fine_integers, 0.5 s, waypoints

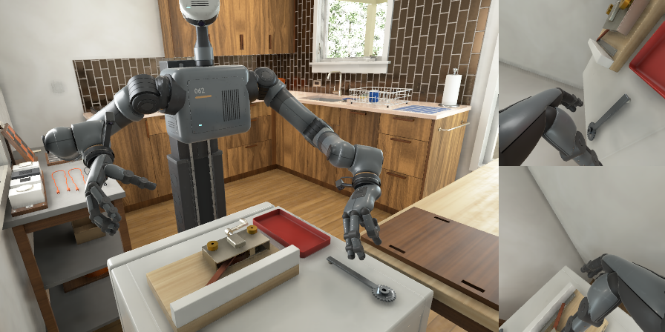R 437 -389 212, 63 57 -53, 55 -81 -21, 96, tips 17 -13 122, 29 106 124, 6 107 125, -18 107 121. L 711 32 73, 51 -10 -85, -19 96 -22, 96, tips 17 13 122, 29 -106 123, 6 -107 125, -13 -40 67. Camera 1046 -506 482, -78 53 -33, 57 82 -4
43736,-38902,21237,-23391,-5770,-11791,9600,1683,-1267,12194,2905,10594,12350,560,10698,12462,-1797,10677,12109,71146,3215,7290,-3254,25883,-2236,9600,1691,1294,12186,2906,-10599,12348,560,-10689,12459,-1309,-4020,6710

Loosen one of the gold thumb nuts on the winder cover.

43735,-38903,21274,-23387,-5778,-11788,9600,1682,-1267,12195,2905,10594,12350,560,10697,12462,-1797,10676,12109,67855,67,7836,-1437,29681,-859,9600,1683,1261,12197,2905,-10594,12350,560,-10686,12460,-1292,-3983,6719
